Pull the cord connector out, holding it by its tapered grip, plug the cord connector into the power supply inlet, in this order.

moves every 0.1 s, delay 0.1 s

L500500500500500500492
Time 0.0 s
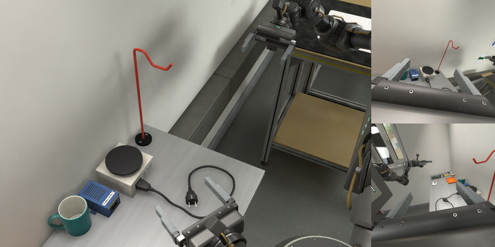C546 R558673492452507413412498548110e641705568 L501673371445507583583495555110e575716301

L498505505499499499500
L493514513497497497484
L488525523495495495500
L484534531493494494492
L483540534492493493500
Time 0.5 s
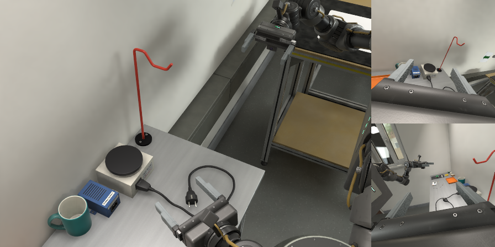C546 R558673492452507412412498548110e641705568 L498680378442514580580493559088e574717301

L483542535492492492492
L484543535492492492500
L485543535491492492492
L486543535491492492500e470504524
L486544535490492491492e468507531
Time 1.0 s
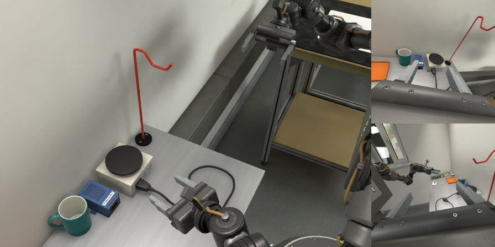C546 R558673492452507413412498548110e641705568 L489702395435533569571492570070e563717308

L487545534490491491500e469509536
L487545534490491491500e470510540
L489545535491491491500e472512545
L490544535491491491500e472505542
L492545535490491490500e471498540
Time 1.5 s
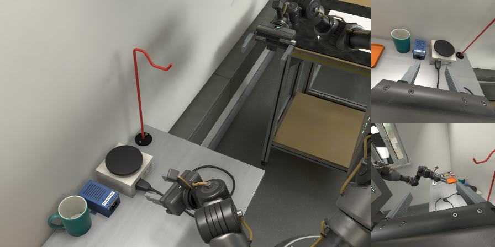C546 R558673492452507413412498548110e641705568 L482724413433553552558494581062e548722326

L492545533489491490497e471493541
L494538529491492492497e476494538
L497528522493494494500e481493529
L499517512496497496500e488494518
L500507504e494496508
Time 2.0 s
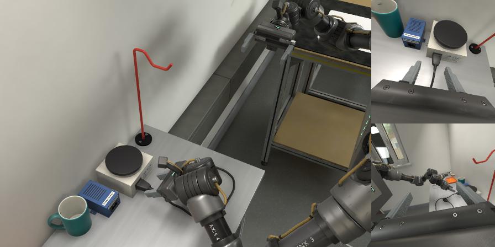C546 R558673492452507413412498548110e641705568 L479743427435569534546500589059e535720345

Le499499501
L500499500500500500500
hold
hold
hold
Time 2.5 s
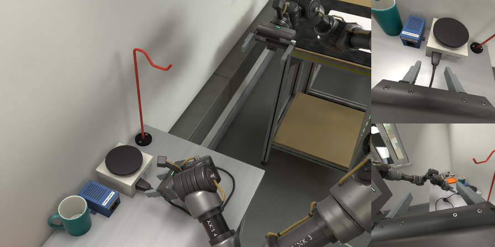C546 R558673492452507412412498548110e641705568 L479744428436569533546500589059e534720347

hold
L493510507
L485520515500500500491
L482524516
L483520513500500500483
L487515508
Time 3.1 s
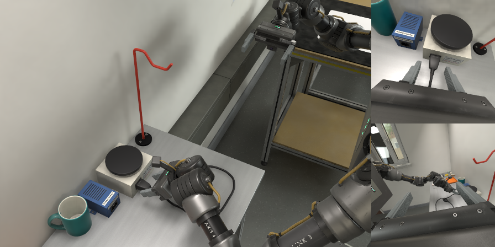C546 R558673492452507413412498548110e641705568 L474750432436570533546500589052e535722349

L490510505501500501495
L494505503
L497503501
L499501501
hold
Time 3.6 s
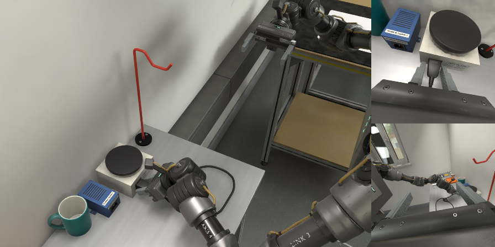C546 R558673492452507413412498548110e641705568 L470755435436569533546500589037e535722349

hold
L500500500500500500463
hold
hold
hold
hold
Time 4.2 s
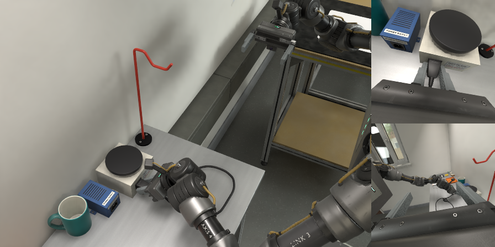C546 R558673492452507412412498548110e641705568 L470755435436569533546500589029e535722349

hold
L503499496499502499500
L506498493499503499500
L510498497499498499500
L512498501499493499500
L509498495500500499500
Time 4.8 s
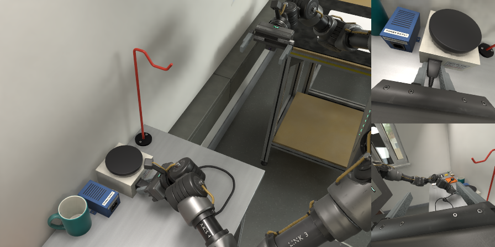C546 R557674492452507413412499548110e641705568 L470755435436570532544500590029e535722349

L506498489500510500500
L508498495500503500500
L512498501499491500500
L509498497499497500500
L506498490500509499500
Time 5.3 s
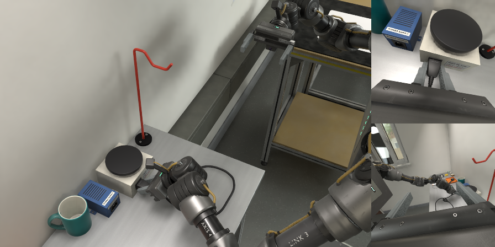C546 R558674492452507412412499548110e641705568 L470755435435570530542500591029e535722350

L508498495500504499500
L511498501499491500500
L508498496499497500500
L505498491500509499500
L507498495500504499500
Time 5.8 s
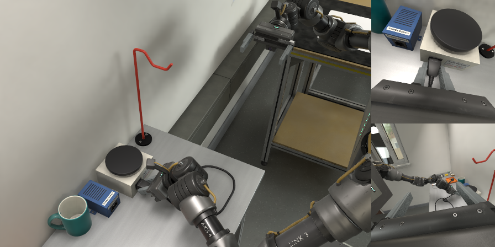C546 R557674492452507412412499548110e641705568 L471755434437570533546500589029e535722350

L511498501499491500500
L508498497499497500500
L504499491500509500500
L507499495500504500500
L510498502499491500500
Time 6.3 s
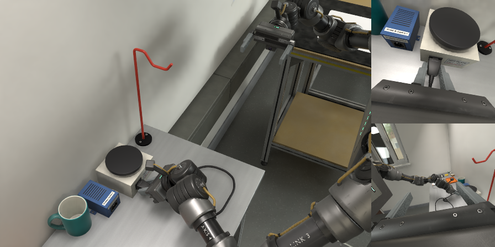C546 R558674492452507412412499548110e641705568 L471755434438570536550499587029e535721347

L507499497499497499500
L503499491500510499500
L504499492500508500500
L505499496499497500500
L506499498499494500500
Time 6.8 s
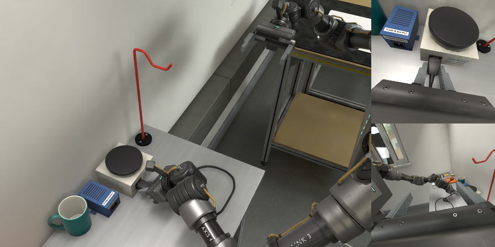C546 R558674492452507413412498548110e641705568 L472755434438570536550499587028e535720346

hold
R502499499 L505499498
hold
hold
L502500498
L500500499500500501510
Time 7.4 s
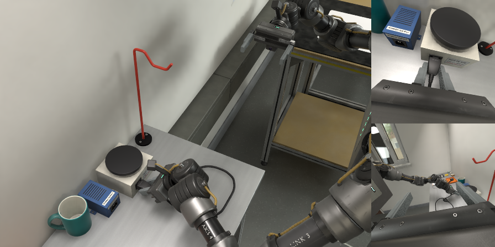C546 R558674492452507412412499548110e641705568 L472755434437570533546500589028e535721348

L500500499500500501508
hold
hold
hold
L497500502
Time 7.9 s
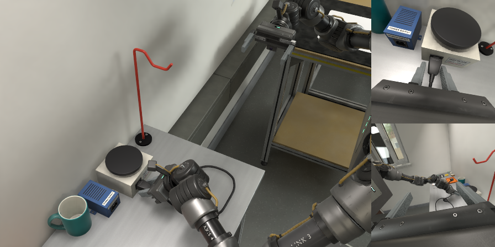C546 R558673492452507412412498548110e641705568 L472755433436569533546500589036e535721347

L495500504500500500497
hold
hold
hold
L500499499500500500467
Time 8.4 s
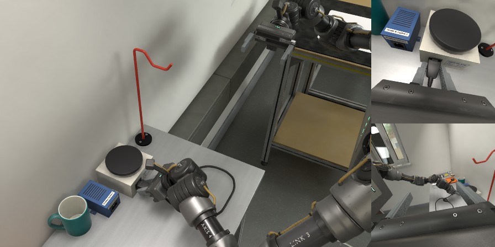C546 R558673492452507413412498548110e641705568 L470755435436569533546500589033e534721348

hold
L500500500
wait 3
L503499496500502499500
L506498493
L509498497499497499500
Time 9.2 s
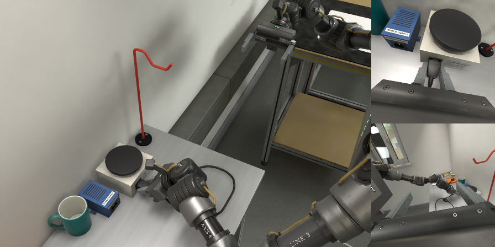C546 R558673492452507413412498548110e641705568 L470755434437570534547500588029e534721348

L512498502499492500500
L508498495499500500500
L505498489500510500500
L507498494500504499500e503501493
L510498502499491500500
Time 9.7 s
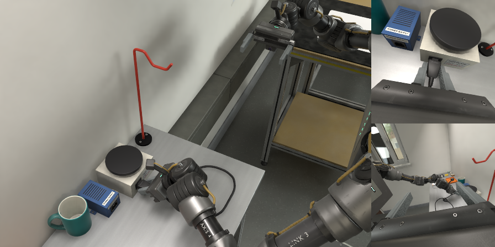C546 R558674492452507412412499548110e641705568 L471755434438570535549500587029e534720347

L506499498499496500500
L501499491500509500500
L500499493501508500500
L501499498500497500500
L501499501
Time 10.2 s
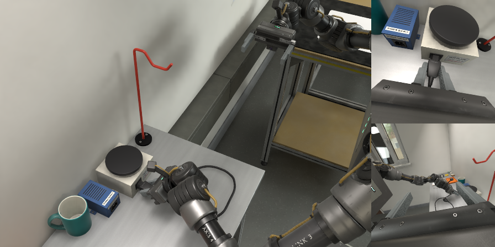C546 R559673492452507412412498548110e641705568 L473755433439570537551500586029e535720345

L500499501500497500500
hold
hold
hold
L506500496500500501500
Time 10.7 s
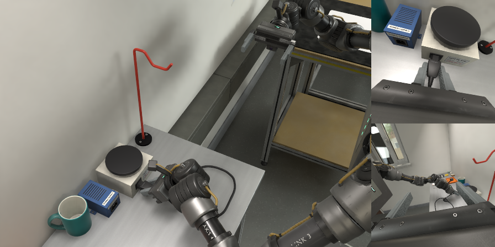C546 R558673492452507412412498548110e641705568 L473755433437570533546500589029e535721348

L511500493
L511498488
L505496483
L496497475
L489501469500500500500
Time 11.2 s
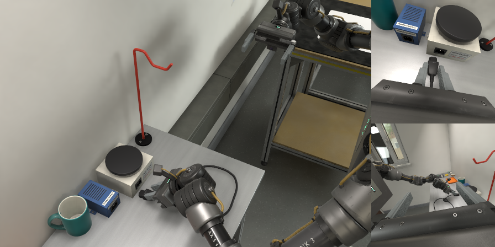C546 R559673492452507412412498548110e641705568 L476754427436570533546500589019e537721342

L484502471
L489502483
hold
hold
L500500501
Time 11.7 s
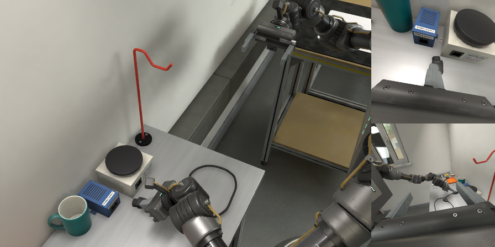C546 R558673492452507413412498548110e641705568 L471754418436570533546500589000e538717334

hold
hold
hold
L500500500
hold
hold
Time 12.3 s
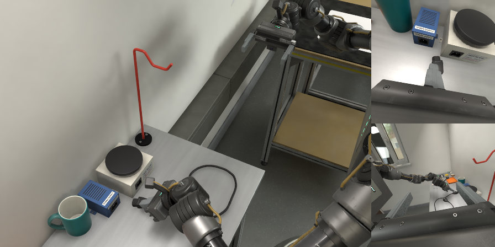C546 R558673492452507412412498548110e641705568 L471754418436570533546500589000e538717334

hold
L500496501500497498500
L500493502499493497540
L500493505498488495540
L500495508497485493540
L501498511497484493540e479496550
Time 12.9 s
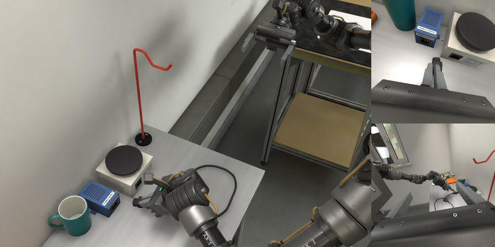C546 R558673492452507413412498548110e641705568 L472752419437573525536499593013e535717340

L501500510498486494532e474480539
L500500505498491497500e480479522
L499499500e490488510
L500500499499499499500e497497503
hold
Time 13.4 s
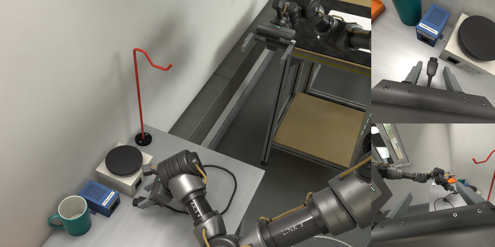C546 R558673492452507412412498548110e641705568 L472752422439578513520500598052e526712355

L500500500
L499505501500500499494
L498513501500501497500e498495495
L497518501499502496495e497494493
L496516500
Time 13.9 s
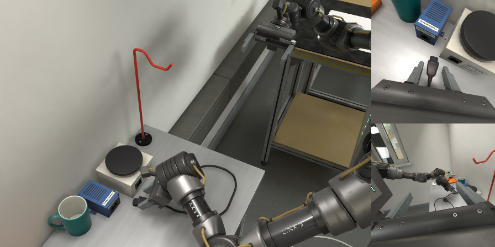C546 R558673492452507413412498548110e641705568 L471755423441580512521500598042e526711355

L498512500500501499495
L500507500
L500502500
hold
hold
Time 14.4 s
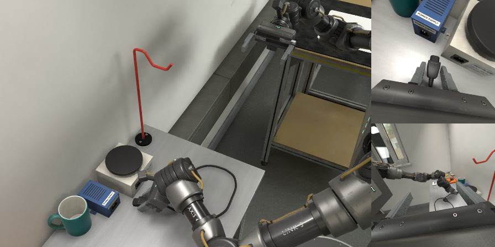C546 R558673492452507412412498548110e641705568 L470760423443581513522500598037e526711353

L500500500500500500463
hold
hold
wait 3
L499497499501502501500
L497493498501504502500
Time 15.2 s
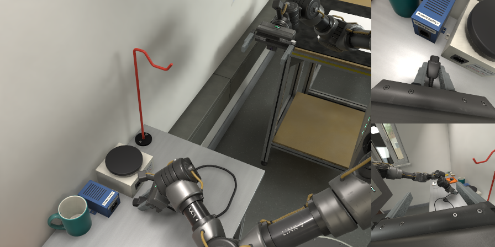C546 R558673492452507412412498548110e641705568 L470760423442581513522500598029e526711353

L491490493502507504500
L487490489502508505500
L483492485503509506500
L481495484503510506500
L482499484503510506500
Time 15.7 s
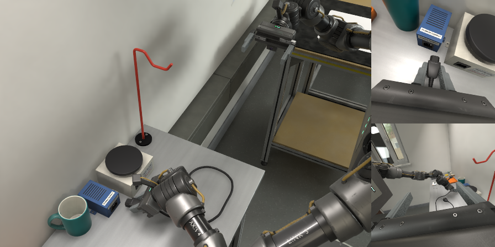C546 R558673492452507412412498548110e641705568 L464756418439576523534499594029e527708342

L484502486503509506500
L490504491502508505500
L495504496502506504500
hold
hold
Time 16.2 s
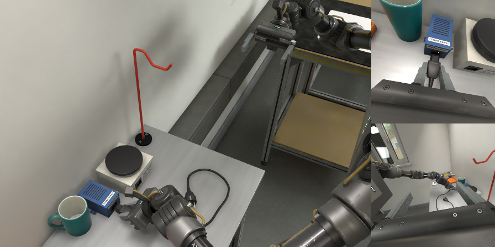C546 R558673492452507412412498548110e641705568 L459757413437570534546499589029e531706332

L500500500500500501500
hold
hold
hold
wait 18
L497499502500500501500
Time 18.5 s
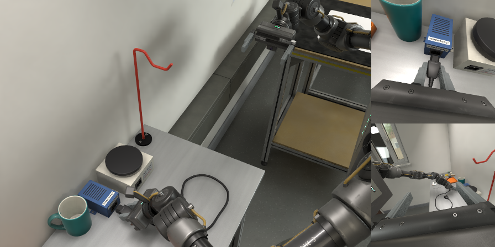C546 R558673492452507412412498548110e641705568 L459757413436569534546499589029e531706331

L493499504501500502500
L492499505
L493500504
L492500504
L491501505
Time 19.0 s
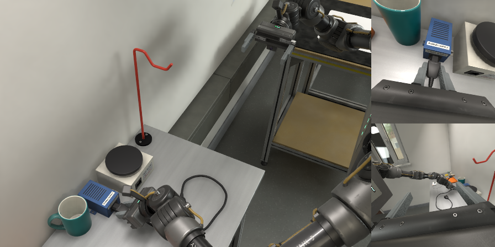C546 R558673492452507412412498548110e641705568 L456757415435568535546499589029e531707333

L490501505
L489502506501500501500
L489502505
R497501501 L493502503
L496501502
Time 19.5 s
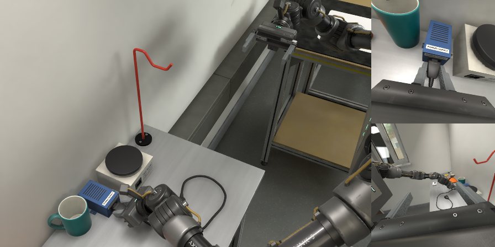C546 R559673491452507412412498548110e641705568 L454757416435568535547499588029e530707335

L499500501500500500500
L500500500
hold
L499500501
R500500500
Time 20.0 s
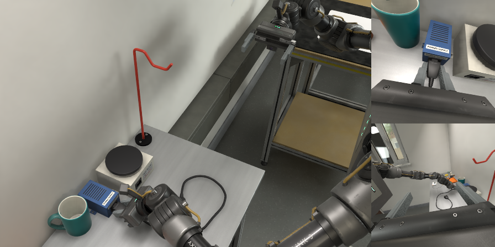C546 R558673492452507413412498548110e641705568 L454757416435568535547499588029e530707335

hold
L499500501500500500510
L499500501500500500504
hold
hold
hold
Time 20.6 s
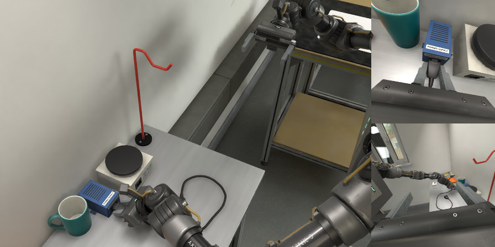C546 R558673492452507412412498548110e641705568 L454757416435568534547500588030e530707335

hold
L505501498500500499500
L513502493499500499500
L514502492499500499500
L509502495499500499500
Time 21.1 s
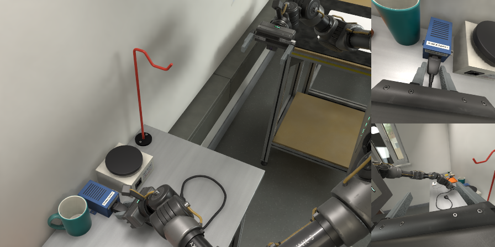C546 R558673492452507412412498548110e641705568 L457758415436569534547500588033e530706333

hold
L500500500
hold
L500499500500500500467
hold
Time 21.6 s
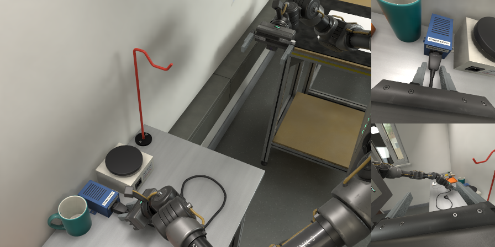C546 R558673492452507412412498548110e641705568 L458758414436569534547500589033e531706332

L500500500
hold
L497501501
L493502504500500501500
L489503507501498502500
L485504511501496502500
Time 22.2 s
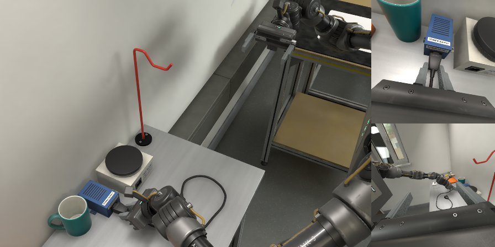C546 R559673492452507412412498548110e641705568 L458758414436569534547500588025e531706332

L482504511501498501500
L478503508501505501500
L479503508502505501500
L483503511502497501500
L486503512501493502500
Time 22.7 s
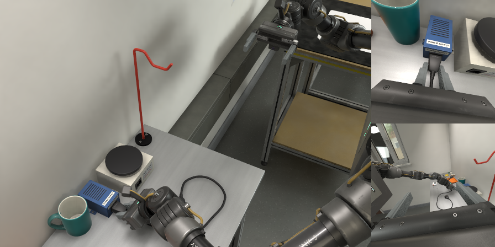C546 R560673491452507413412498548110e641705568 L456758415437569535549500587026e530707334

L486503510501498501500
L489502506502503500500
L495500503501503499500
L500499501
L503498499500501499500
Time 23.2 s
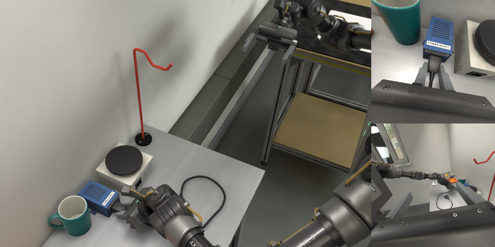C546 R559673492452507413412498548110e641705568 L455758415435569533546500589027e530707335

L505498499
L505498498
L505498498
hold
hold
